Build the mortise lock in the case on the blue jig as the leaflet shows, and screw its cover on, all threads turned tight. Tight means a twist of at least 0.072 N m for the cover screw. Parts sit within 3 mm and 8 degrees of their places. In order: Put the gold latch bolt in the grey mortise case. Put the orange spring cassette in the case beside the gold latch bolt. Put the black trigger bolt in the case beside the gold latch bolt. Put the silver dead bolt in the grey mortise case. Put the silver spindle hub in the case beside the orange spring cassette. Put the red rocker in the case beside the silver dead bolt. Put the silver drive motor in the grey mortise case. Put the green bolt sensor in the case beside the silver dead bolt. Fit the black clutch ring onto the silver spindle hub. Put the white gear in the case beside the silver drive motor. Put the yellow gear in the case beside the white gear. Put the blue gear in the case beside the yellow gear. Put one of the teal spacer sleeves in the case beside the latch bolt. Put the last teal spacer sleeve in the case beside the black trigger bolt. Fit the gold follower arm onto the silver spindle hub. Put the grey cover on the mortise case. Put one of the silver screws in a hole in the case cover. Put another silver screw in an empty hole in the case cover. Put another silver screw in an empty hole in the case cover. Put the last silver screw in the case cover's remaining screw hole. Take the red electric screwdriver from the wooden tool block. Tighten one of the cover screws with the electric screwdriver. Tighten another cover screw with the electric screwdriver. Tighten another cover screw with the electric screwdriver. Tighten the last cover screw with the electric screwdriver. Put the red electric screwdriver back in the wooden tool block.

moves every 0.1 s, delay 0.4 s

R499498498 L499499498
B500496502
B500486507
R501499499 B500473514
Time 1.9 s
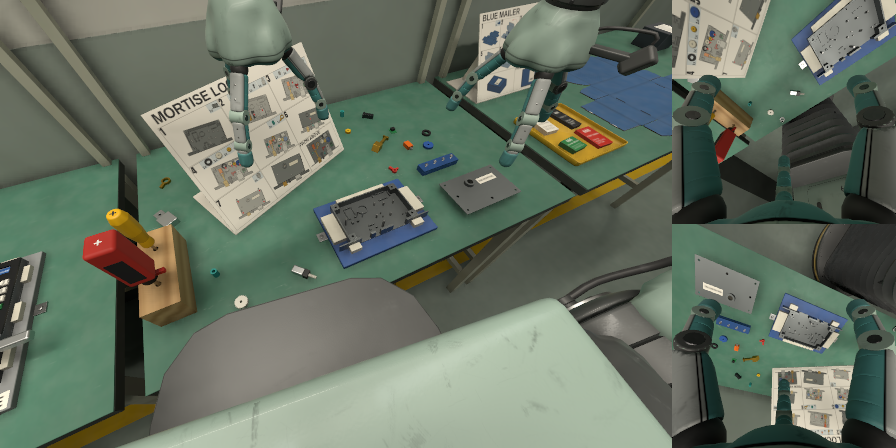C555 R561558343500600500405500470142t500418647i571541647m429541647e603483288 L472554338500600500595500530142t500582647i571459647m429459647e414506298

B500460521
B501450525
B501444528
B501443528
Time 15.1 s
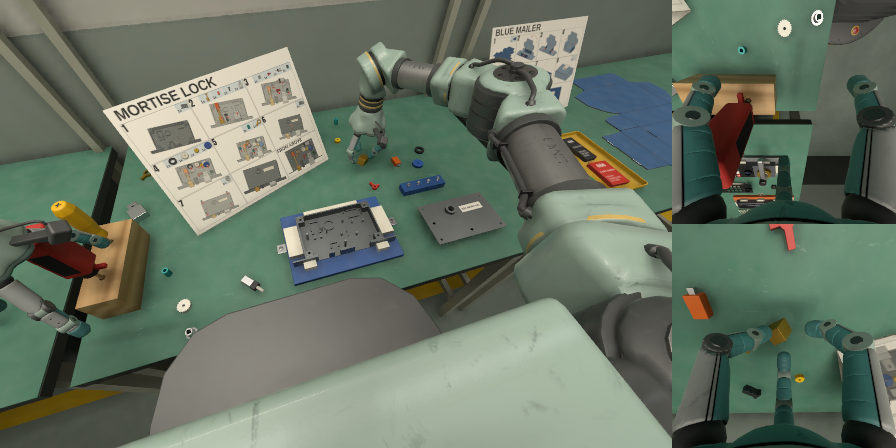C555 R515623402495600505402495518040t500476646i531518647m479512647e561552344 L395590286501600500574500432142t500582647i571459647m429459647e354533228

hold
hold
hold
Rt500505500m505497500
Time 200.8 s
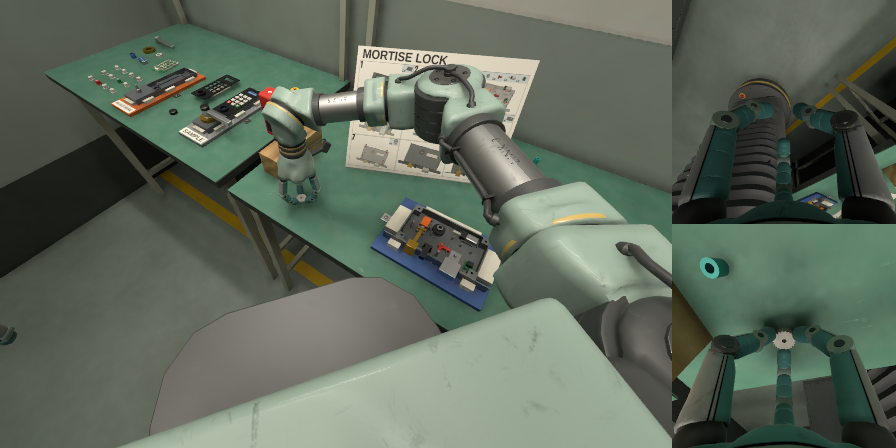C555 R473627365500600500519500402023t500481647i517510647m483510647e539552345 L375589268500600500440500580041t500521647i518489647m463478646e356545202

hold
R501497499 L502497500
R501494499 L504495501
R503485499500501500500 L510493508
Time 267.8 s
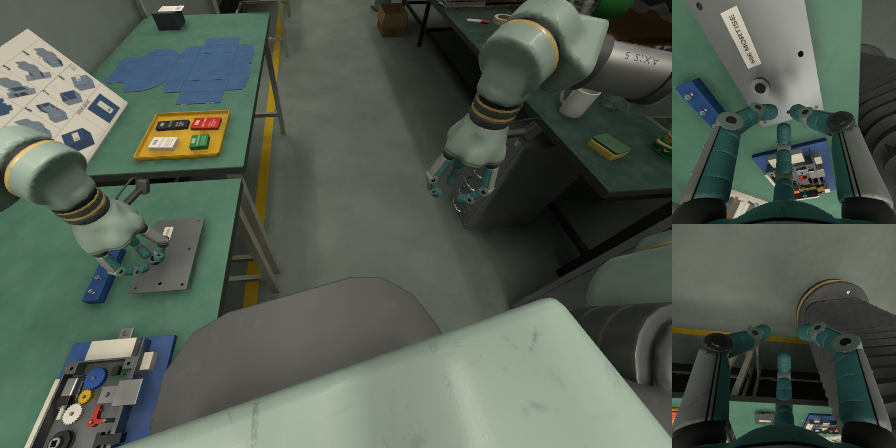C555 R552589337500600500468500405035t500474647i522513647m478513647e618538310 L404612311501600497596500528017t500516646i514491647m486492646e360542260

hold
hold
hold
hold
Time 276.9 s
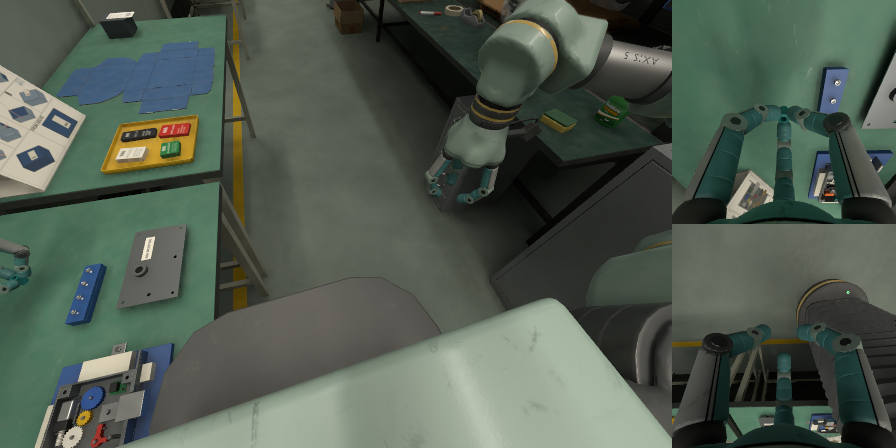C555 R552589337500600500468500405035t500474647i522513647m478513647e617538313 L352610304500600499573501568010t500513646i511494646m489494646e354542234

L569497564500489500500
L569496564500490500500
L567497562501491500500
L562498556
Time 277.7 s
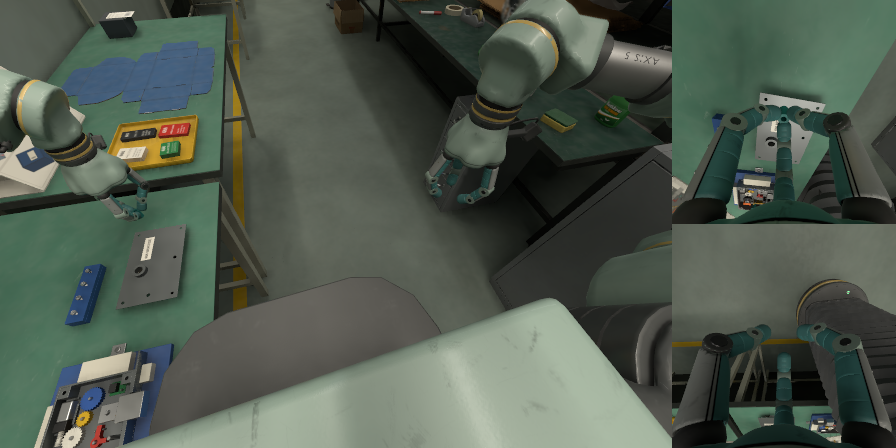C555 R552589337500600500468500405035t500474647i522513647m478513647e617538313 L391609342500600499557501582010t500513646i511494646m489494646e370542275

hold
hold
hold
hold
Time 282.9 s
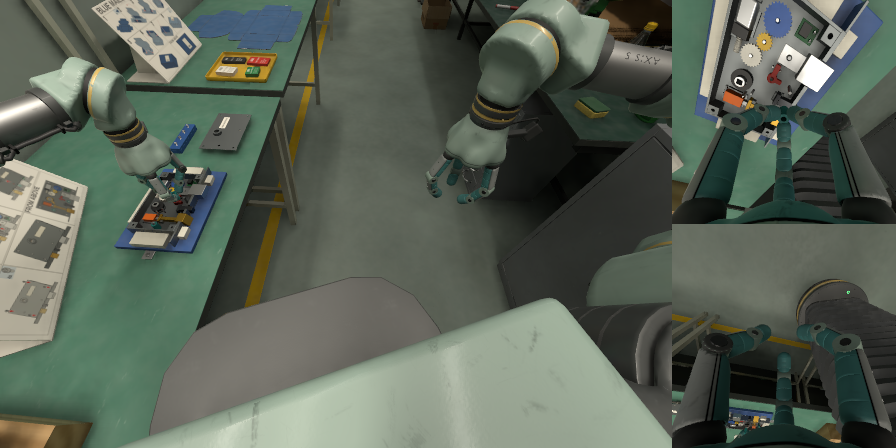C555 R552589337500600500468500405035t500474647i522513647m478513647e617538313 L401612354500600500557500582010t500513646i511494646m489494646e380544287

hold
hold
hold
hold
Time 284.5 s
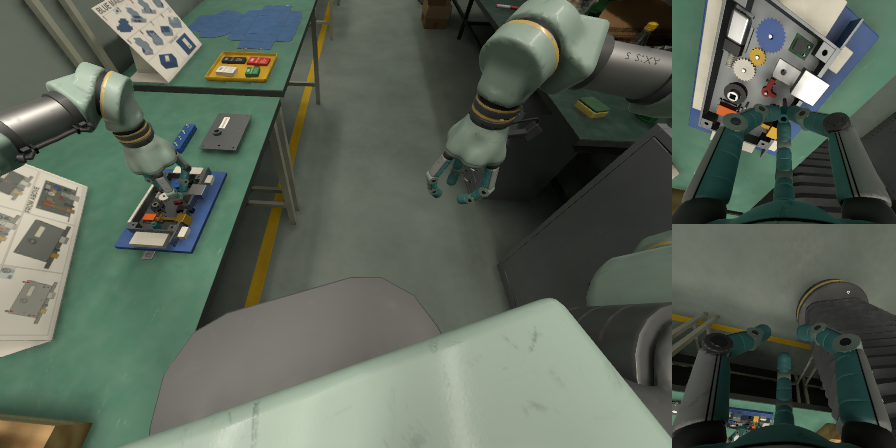C555 R552589336500600500468500405035t500474647i522513647m478513647e617538312 L401614357501600500556500583010t500513646i511494646m489494646e382546289

L500506498
L500506499
L500506498
L500506499
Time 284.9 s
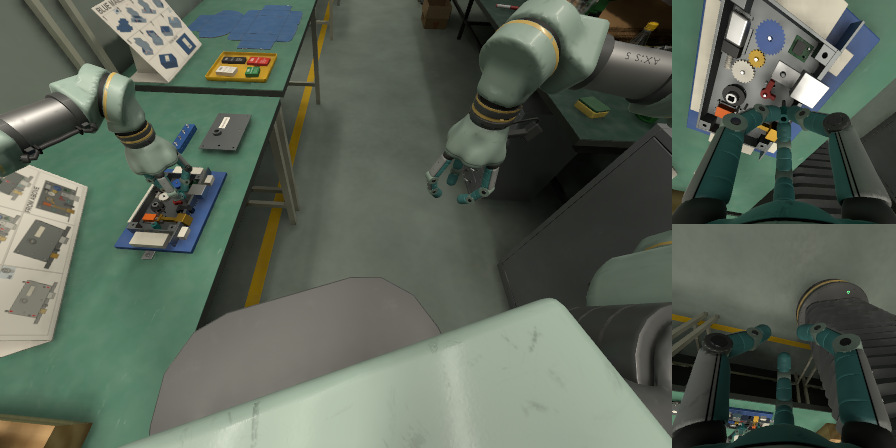C555 R552589336500600500468500405035t500474647i522513647m478513647e617538312 L401616357500600500556500583010t500513646i511494646m489494646e383547289

L500506499
L500505499
hold
hold
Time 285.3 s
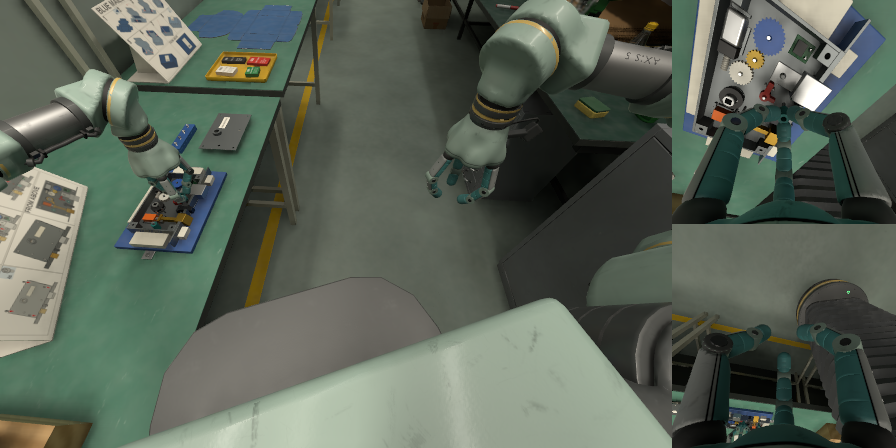C555 R552589336500600500468500405035t500474647i522513647m478513647e617538312 L401618357500600500556500583010t500513646i511494646m489494646e383548289

hold
hold
Lt500498500i497502499m503502499
Lt500501500i499500500m501500500
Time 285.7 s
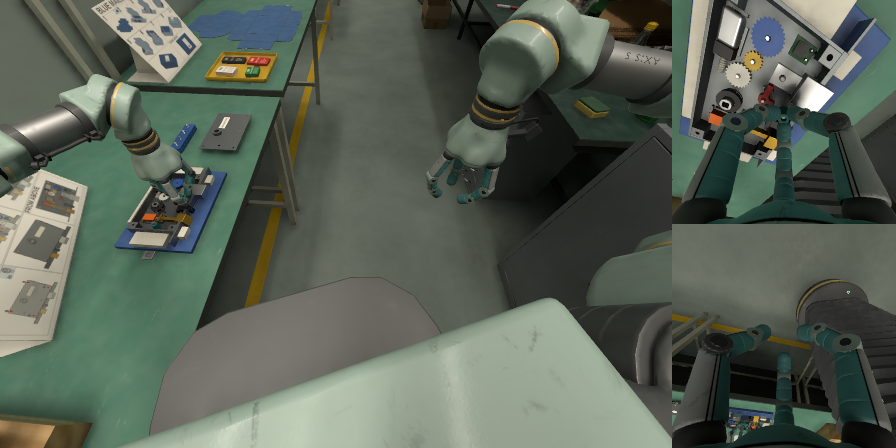C555 R552589336500600500468500405035t500474647i522513647m478513647e617538312 L401619357500600500556500583010t500513646i511494646m489494646e383549289

Lt500502500i501499500m499499500
Lt500503500i502499500m498499500
Lt500502500
hold
hold
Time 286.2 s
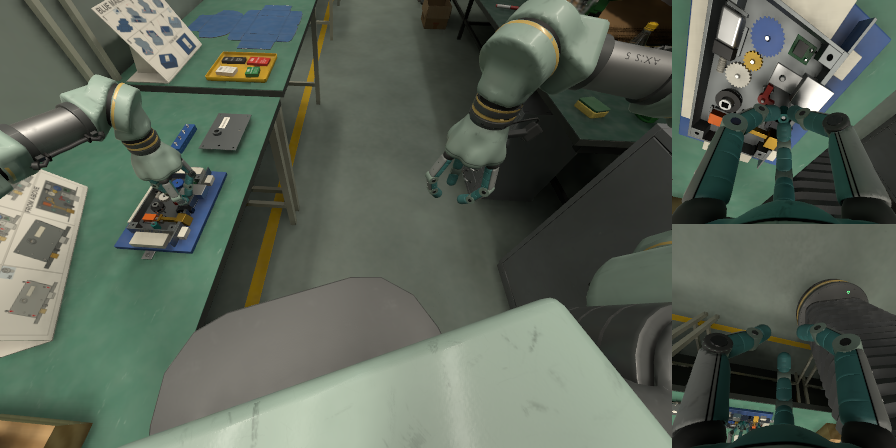C555 R552589336500600500468500405035t500474647i522513647m478513647e617538312 L401619357500600500556500583011t500514647i512493647m488493647e383549290

hold
Lt500502500
hold
L500497498
L500495498
L500490498
L500483499
L499476499i501499500m499499500
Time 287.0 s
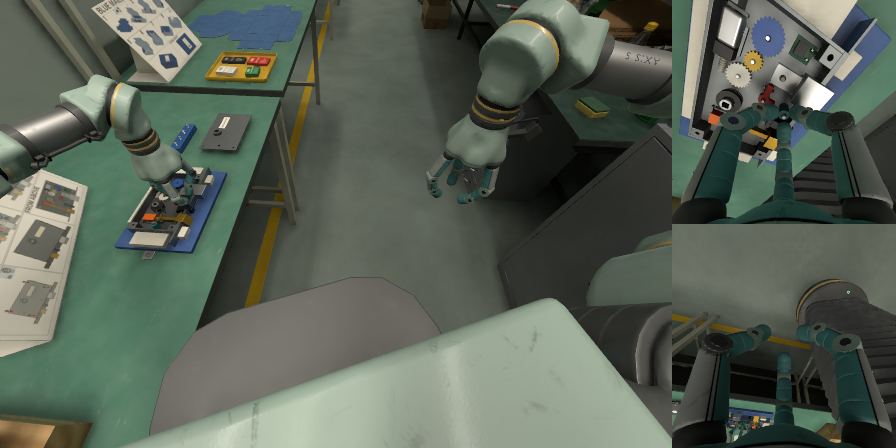C555 R552589336500600500468500405035t500474647i522513647m478513647e617538312 L401619357500600500556500583015t500516646i513492647m487492647e383549289

L499471499
L499473498
L499478498
hold
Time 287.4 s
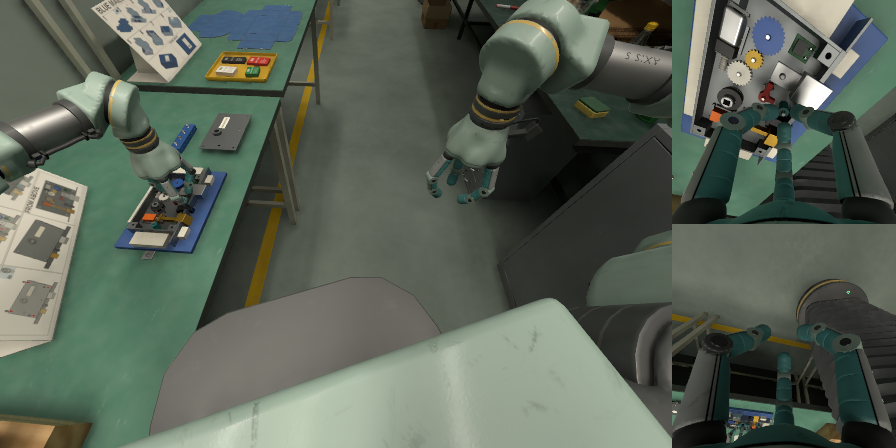C555 R552589336500600500468500405035t500474647i522513647m478513647e617538312 L401618357501600500556500583016t500517646i513492647m487492647e383548289

hold
L500496499
hold
L500498499
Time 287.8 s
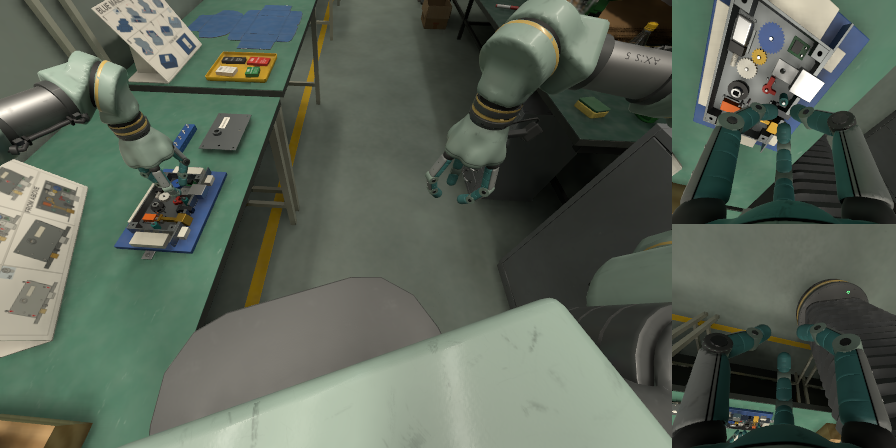C555 R552589336500600500468500405035t500474647i522513647m478513647e617538312 L401609357500600500556500583018t500517646i514492647m486492647e383543289

hold
hold
hold
hold
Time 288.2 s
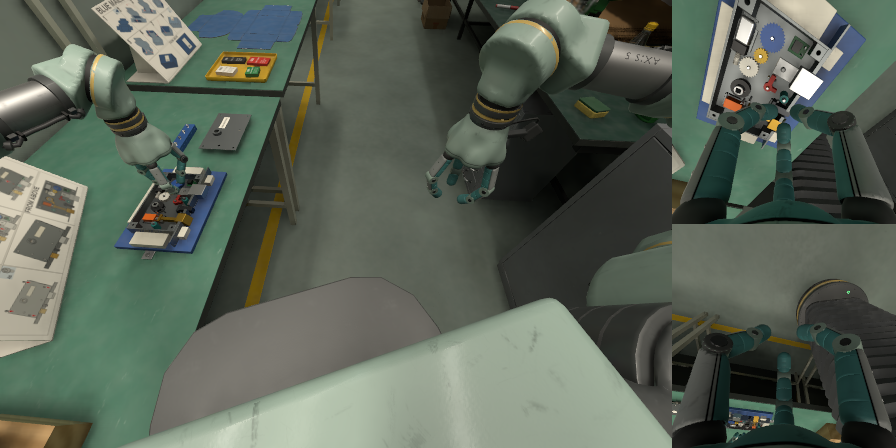C555 R552589336500600500468500405035t500474647i522513647m478513647e617538312 L401608357500600500556500583018t500517646i514492647m486492647e383542289

hold
Lt500503502i503498501m497498501
Lt500519506i516491505m484491505
Lt500537506i536479505m463479505
Lt500554500i548472500m452472500
Lt500547495i541476495m459476495
Lt500528494
hold
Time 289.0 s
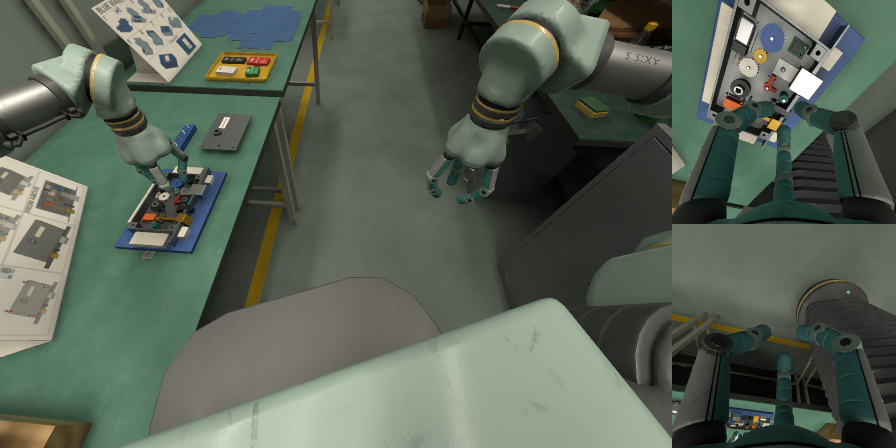C555 R552589336500600500468500405035t500474647i522513647m478513647e617538312 L401608357500600500556500583039t500528651i523487650m477487650e383542289

Li504498498m496498498
hold
hold
L500500492t500488500i493504500m507504500
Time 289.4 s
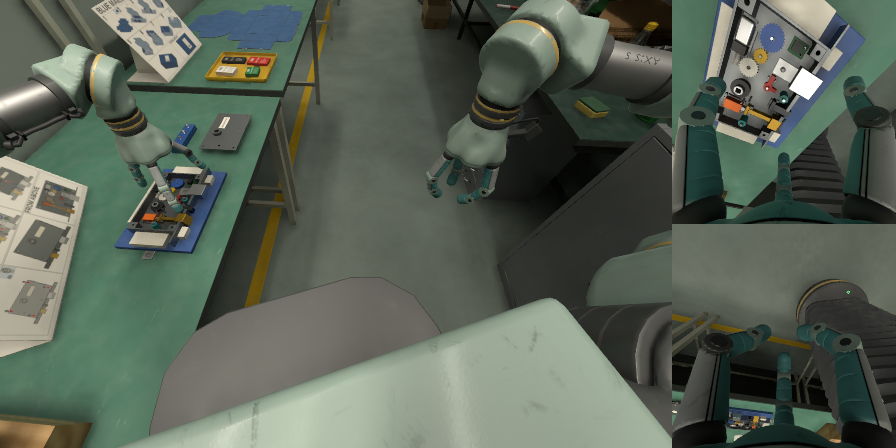C555 R552589336500600500468500405035t500474647i522513647m478513647e617538312 L401608357500600500556500583142t500581647i569460648m431460647e383542289

L499501484i490506500m510506500
L497502464t500489500i491506500m510506500
L493500445t500493499i491505499m509505499
L488495428t500495500i491505500m509506500
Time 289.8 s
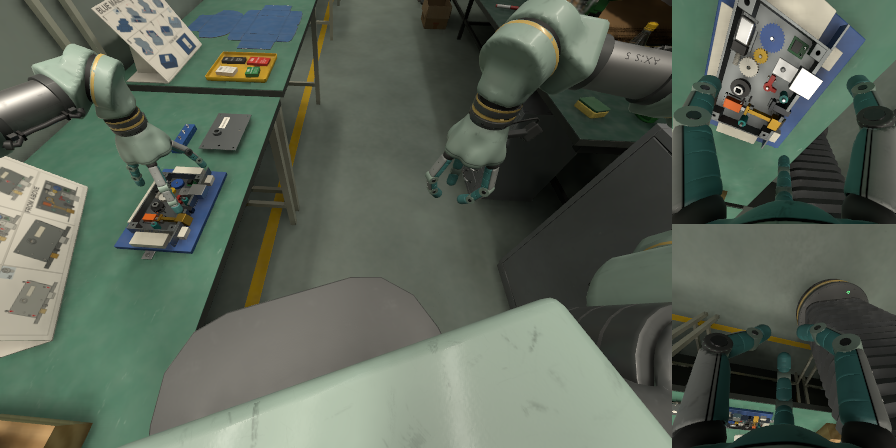C555 R552589336500600500468500405035t500474647i522513647m478513647e617538312 L401608357500600500556500583142t500579647i569460647m431460647e383542289

L482488419t500496500i491505500m510506500
L477481416t500495500i490506500m510506500
L474475416499499500500t500493500i490506500m510506500
L471470418499493500500t500492500i490506500m510506500
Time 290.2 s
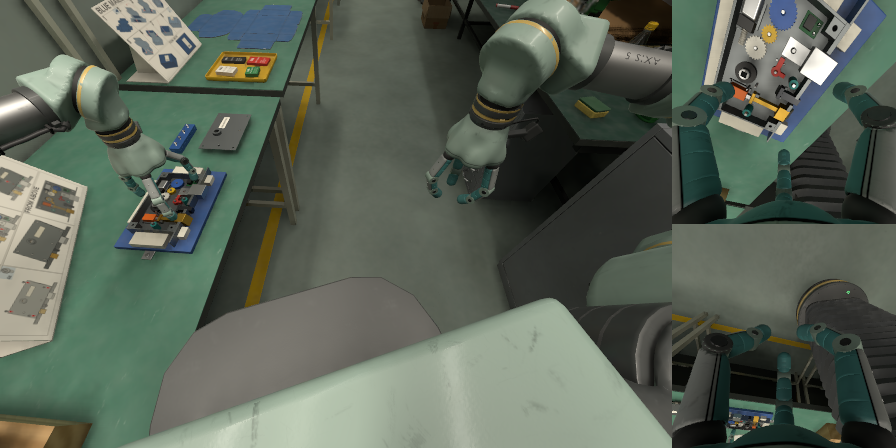C555 R552589336500600500468500405035t500474647i522513647m478513647e617538312 L400609348500600500556500583117t500566647i557467647m443467647e377543283

L470467420499486500500t500492500i490506499m510506498
L468465421499479500500t500492499i490506494m510506493
L467464421499476500500t500492499i490506490m511506489
L467464421499474500500t500492500i489506488m511506489
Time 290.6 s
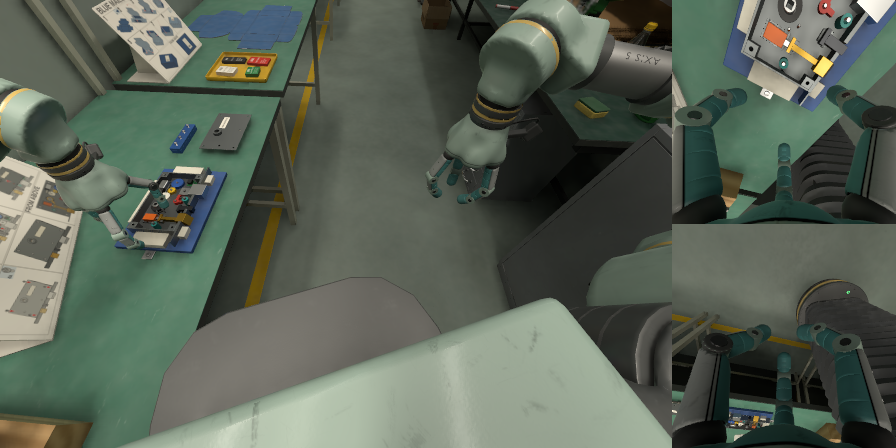C555 R552589337500600500468500405035t500474647i522513647m478513647e617538313 L394604324500600501556499583094t500560647i546474647m455474647e363540263

L467464422499474500500t500488494i490506491m510505492
L468464422499474500500t500488491i490505495m509505496
L468464422499474499500t500489489i492504499m507504499
L467465422499473499500t500488491i495503499
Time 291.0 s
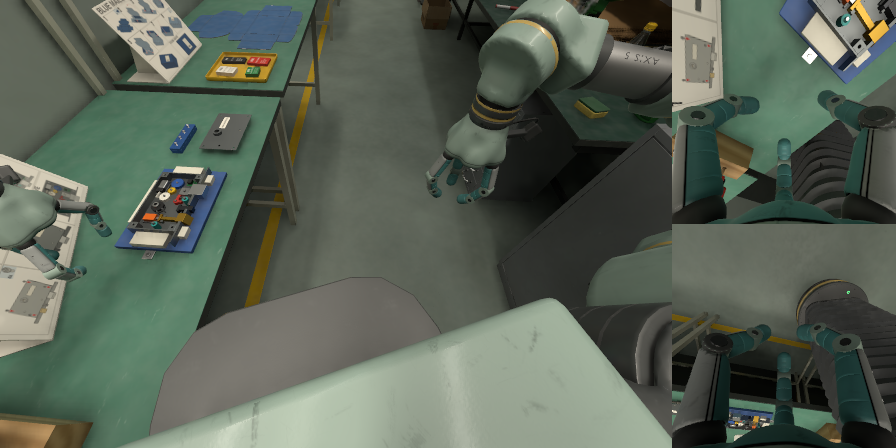C555 R552589337500600500468500405035t500474647i522513647m478513647e617538313 L383593298500600501536499593062t500548646i531483637m470483636e354537234

L465466423499473499500t500490495i497502500
L461471426499474500500t500493498
L456477429499474500500t500495500
Re498500501 L447489437499474499500t500501501m501501499e517514447
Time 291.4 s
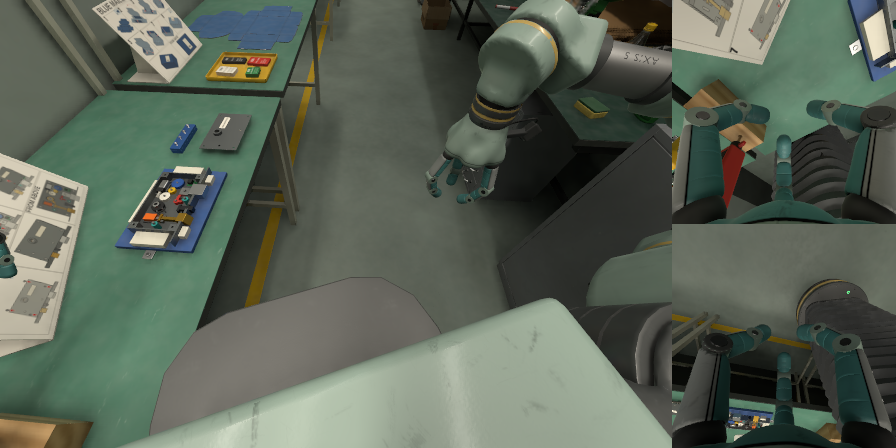C555 R552589337500600500468500405035t500474647i522513647m478513647e617538313 L375584278500600501513499599040t500534636i521487633m479488633e353539215

Re499500501 L438500445499474499500t500497500e518503451
L429514457499474500500e515495461
Re499500501 L423525469499474501500t500497499e511490475
L422535481499474501500e505491491
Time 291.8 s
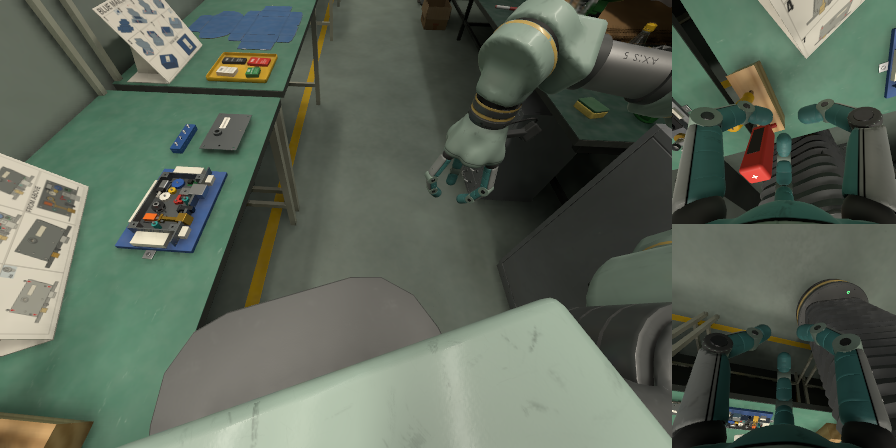C555 R551589337500600500468500405035t500474647i522513647m478513647e617538313 L361576255500600501484499599031t500525633i519489633m480489633e358548192

L423542491500474501500m500500501
L424546497500479501500
L424549500500485502500
L425551501
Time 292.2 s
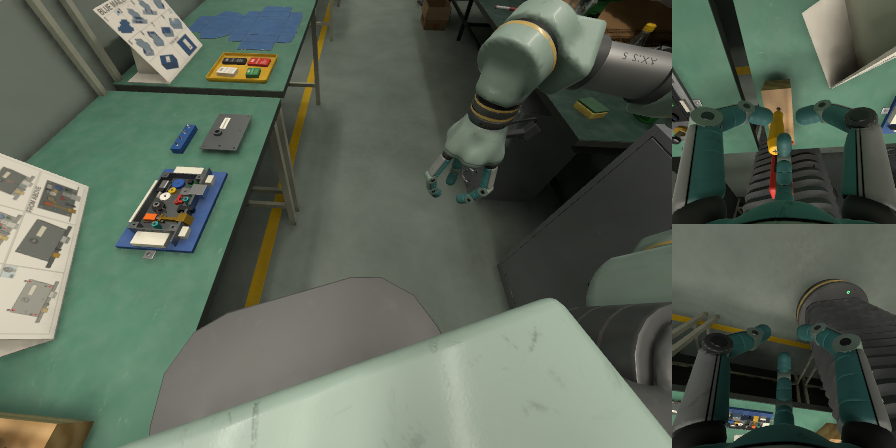C555 R551589337500600500468500405035t500474647i522513647m478513647e617538314 L340582244501600500459501591029t500523633i519489633m481489632e362547182

L427553501
L431557501
L437560501
L450560501
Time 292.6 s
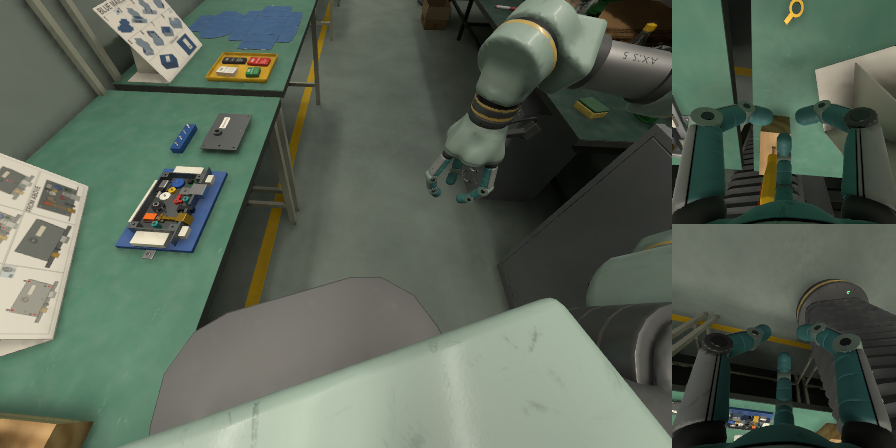C555 R551589337500600500468500405035t500474647i522513647m478513647e617538313 L321594243501600499443501582029t500523632i519489633m481489633e361546185

L464557500
L479544500
L490530499
L496515500
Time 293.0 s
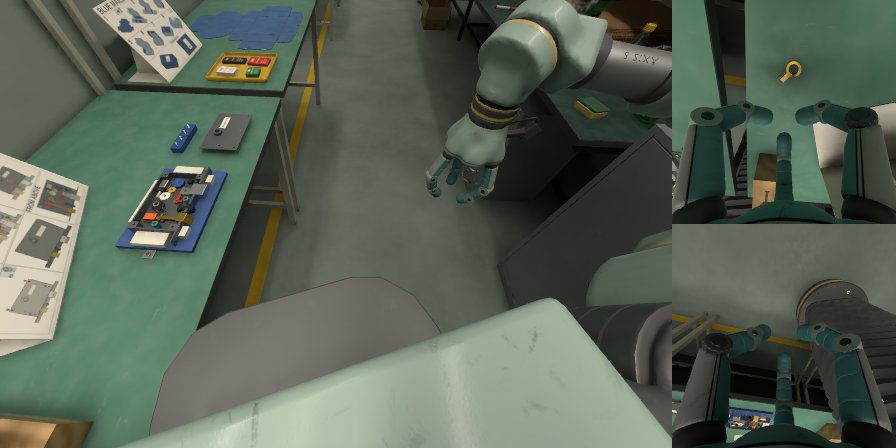C555 R552589337500600500468500405035t500474647i522513647m478513647e617538313 L301611243502600499442502581029t500523632i519489633m481489633e356547199

hold
hold
L501500500
hold
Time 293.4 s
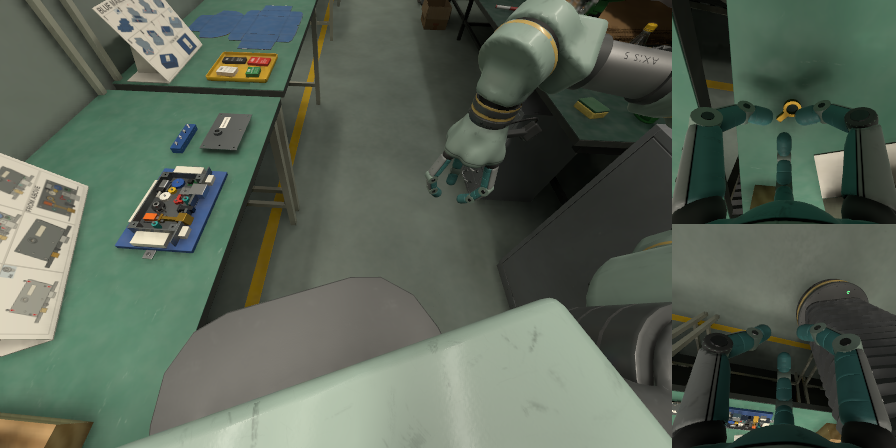C555 R552589337500600500468500405035t500474647i522513647m478513647e618538313 L293625243500600499441501581029t500523632i519489633m481489633e354551210

hold
L501498499
hold
hold
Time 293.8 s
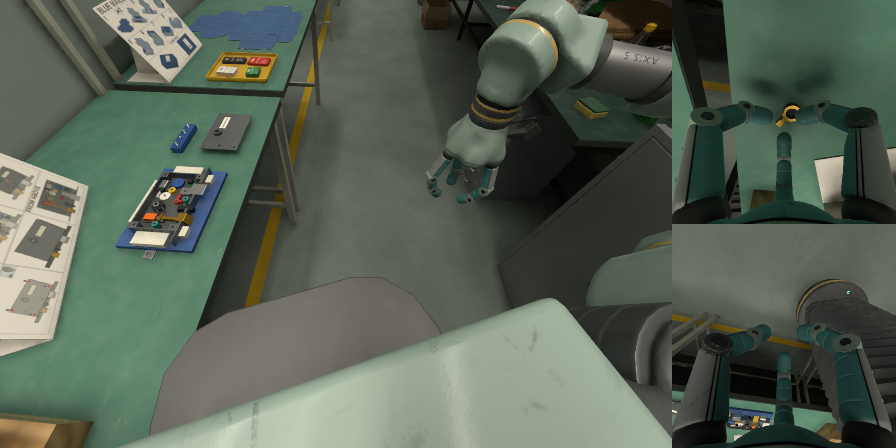C555 R552589337500600500468500405035t500474647i522513647m478513647e618538313 L293626243500600499441500581029t500523632i519489633m481489633e354551211

hold
hold
L502497500
L503497500
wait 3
L501498500
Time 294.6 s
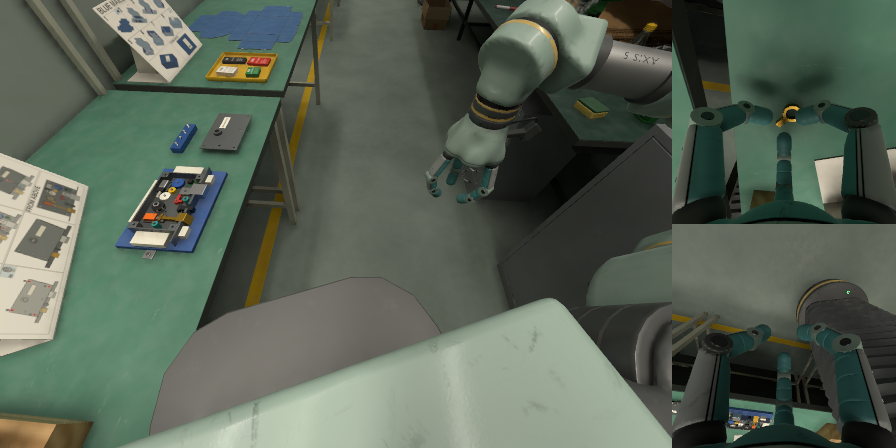C555 R552589337500600500468500405035t500474647i522513647m478513647e618538313 L293626243500600499441500581029t500523632i519489633m481489633e354551211

hold
L501499500500501500500
L501500502500507500500
L501502505501514500500
L500506506501520500500
L500510506501521500500
L500511504500516500500
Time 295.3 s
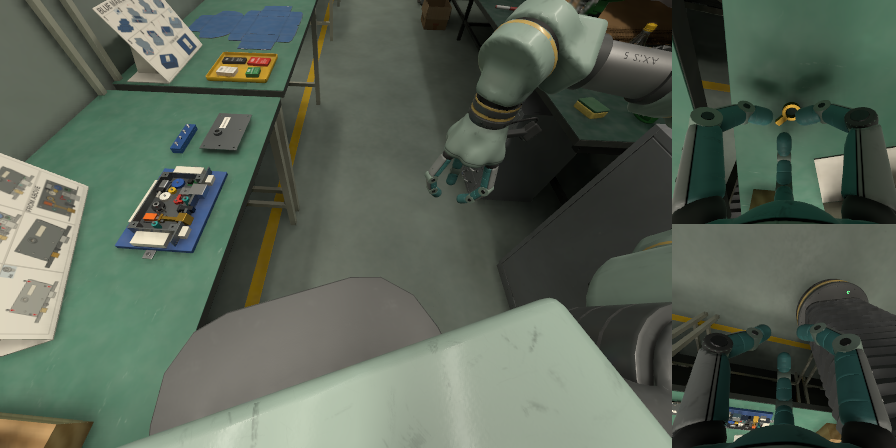C555 R552589337500600500468500405035t500474647i522513647m478513647e618538313 L293626244500600500442500581029t500523632i519489633m481489633e354551210

L501509503
L501505501
hold
hold
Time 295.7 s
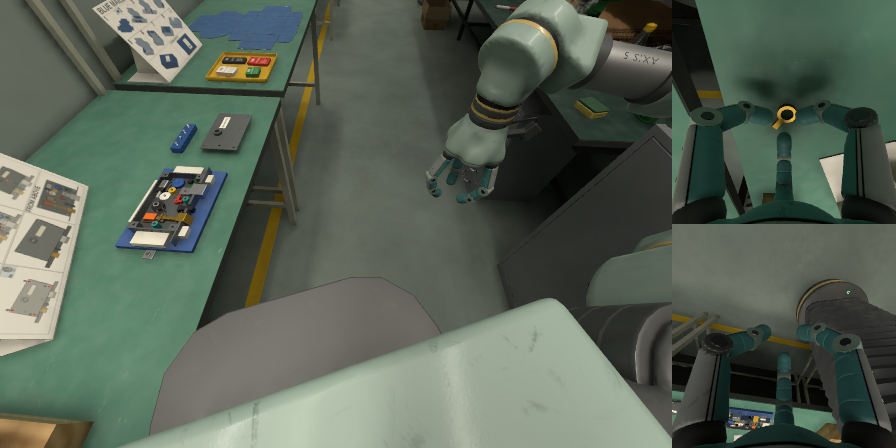C555 R552589337500600500468500405035t500474647i522513647m478513647e617538313 L293627245500600500455500589029t500523632i519489633m481489633e354552212

hold
Lt500496500i496502500m504502500
Lt500495500i495503500m505503500
Lm505503499
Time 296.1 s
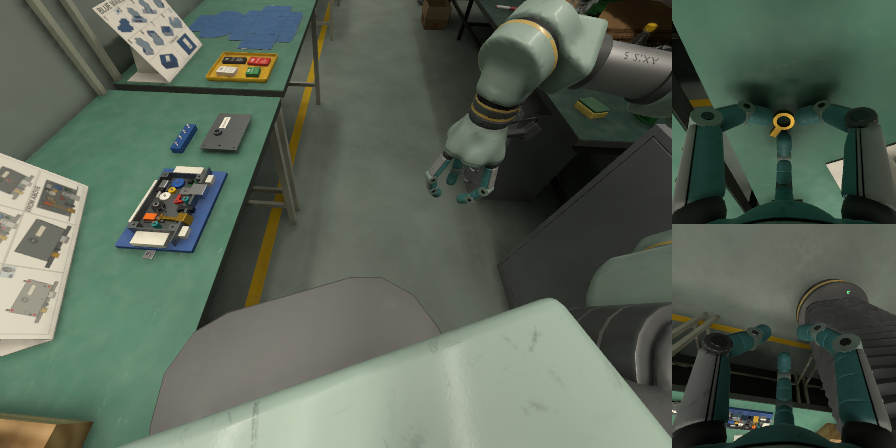C555 R552589337500600500468500405035t500474647i522513647m478513647e618538313 L293630246500600500462500593029t500523632i519489633m481489633e354553214

Lt500496500i495503499m505503499
Lt500497500i500500499m503501499
Lt500501500i499501499m502500499
Lt500499498i496502497m504502497
Lt500497497i492504496m506504496
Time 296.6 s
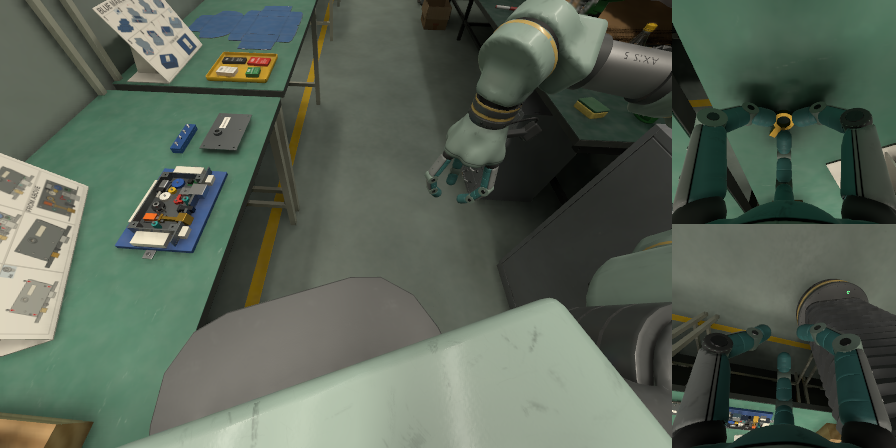C555 R552589337500600500468500405035t500474647i522513647m478513647e617538313 L293630246500600500463500593019t500518632i515491633m485492633e354553214

Lt500496497i491504495m508504495
Li492504495
Lm508503495
hold
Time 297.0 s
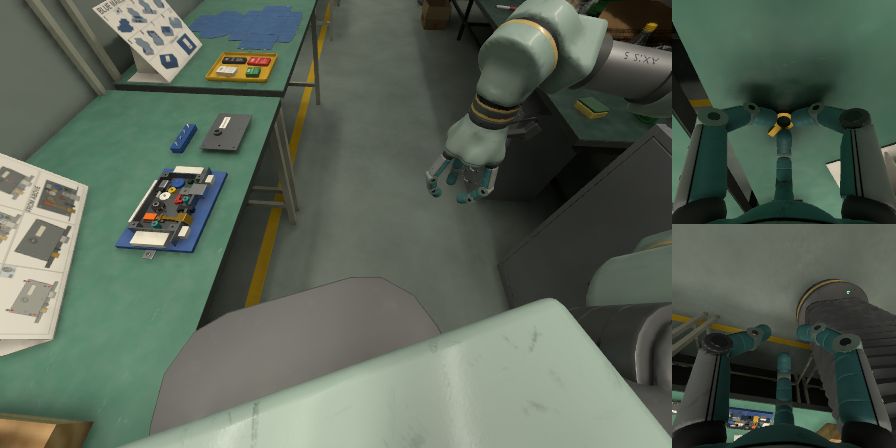C555 R552589337500600500468500405035t500474647i522513647m478513647e617538313 L293630246500600500462500593018t500518632i515492633m486492633e354553214

hold
L501492499
L503484499
L508464498
L516446497
L529434495501500501500
L542431493502501503500
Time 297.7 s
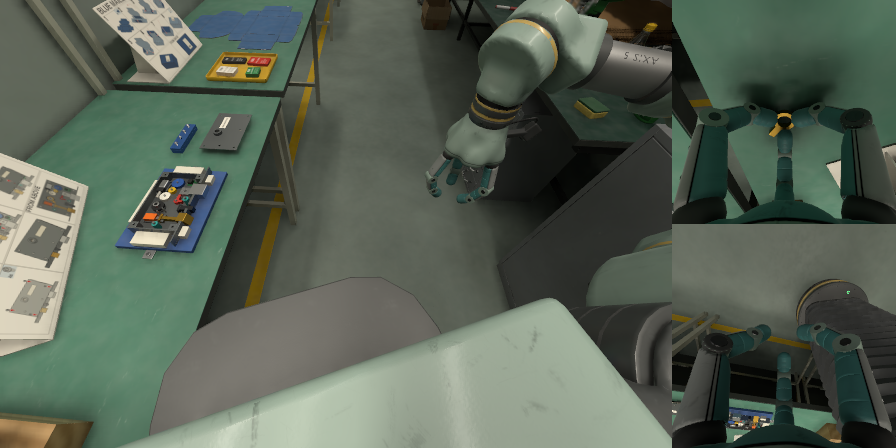C555 R552589337500600500468500405035t500474647i522513647m478513647e617538313 L293630246500600500463500593018t500518632i515492633m485493633e354553214

Re499500502 L555434490502501504500e516495437
L564438489503501504500
L571442489503501503500
L576447490503501503500
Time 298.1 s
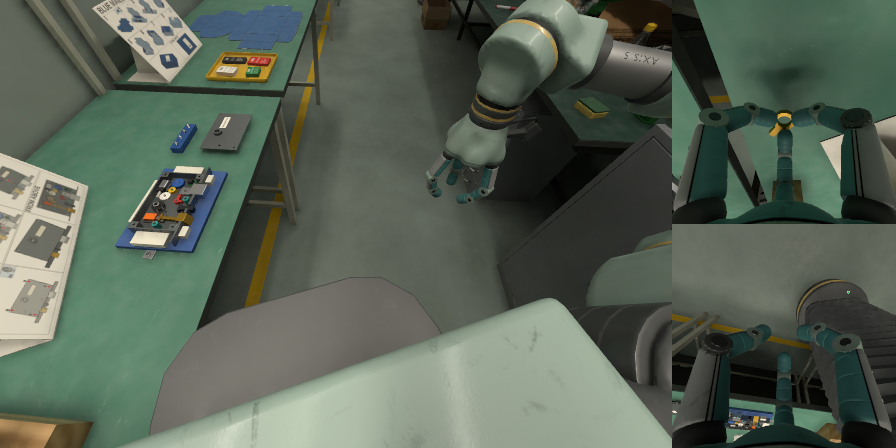C555 R552589337500600500468500405035t500474647i522513647m478513647e618538313 L298615245500600501463499593018t500518632i515492633m485493633e356548201

L579451495502501503500
L581456502502502503500
L581465516502502503500e505500492
L579475531502502503500e496500511
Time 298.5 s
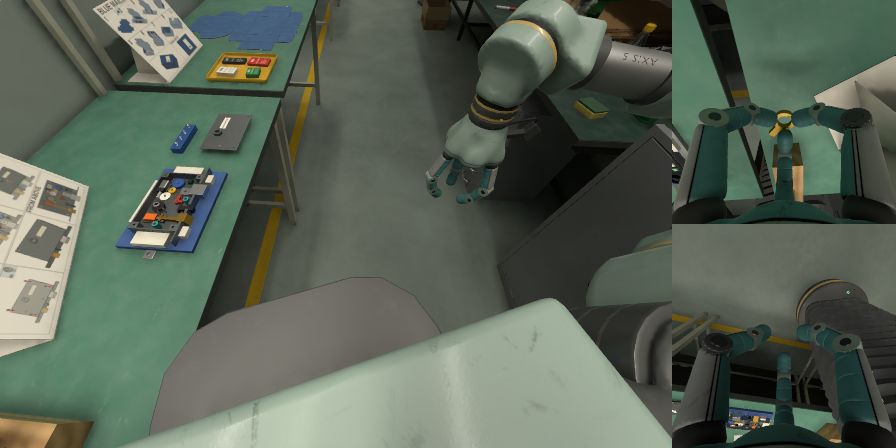C555 R552589337500600500468500405035t500474647i522513647m478513647e617538314 L313600243496600503464495593018t500518632i515492633m485493633e360548187

L571488548503502503500e486500531
L563500561e477497548
L553511570503501502500
L545518575503501502500i493505495m509502495
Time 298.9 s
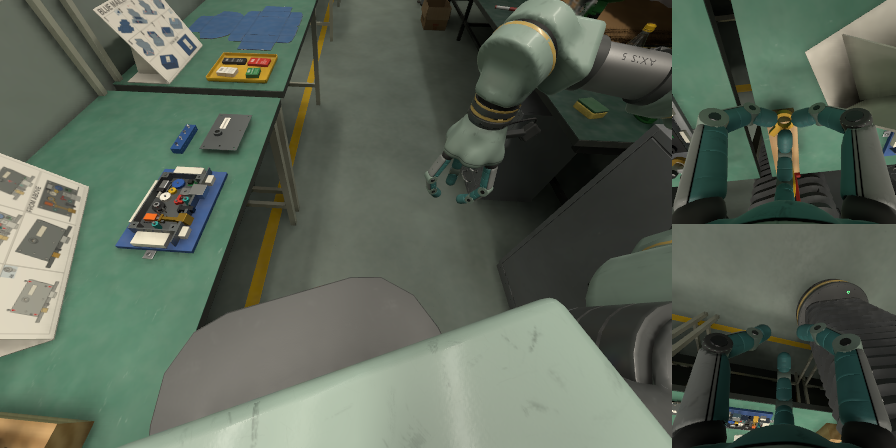C555 R551589337500600500468500405035t500474647i522513647m478513647e617538314 L335586244491599506465491593018t500518632i515492633m485493633e365548177

L541522577503501503500
L538524578503502503500e484491580
L537525579504502503500e489492585
L536526579504502503500e494494585
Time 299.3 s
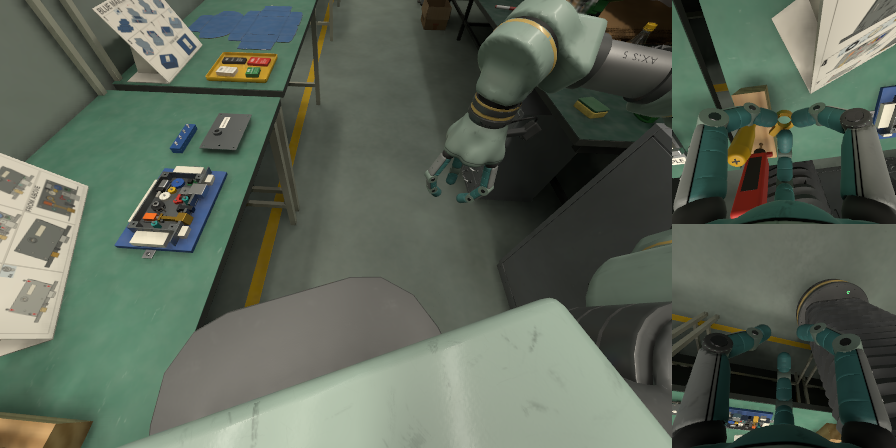C555 R551589337500600500468500405035t500474647i522513647m478513647e617538314 L356584262487599509467487594018t500518632i515492633m485493633e358546193

L536526580
L536526580503501502500
L534525580
L533525581
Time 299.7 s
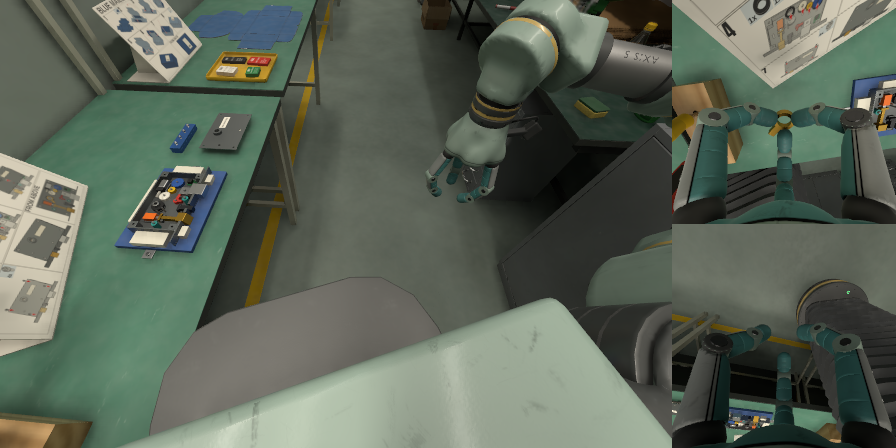C555 R551589337500600500468500405035t500474647i522513647m478513647e617538313 L367592286484598511469484594018t500518632i515492633m486493632e353544216

L530525582
L526524583
L520524584
L513524582
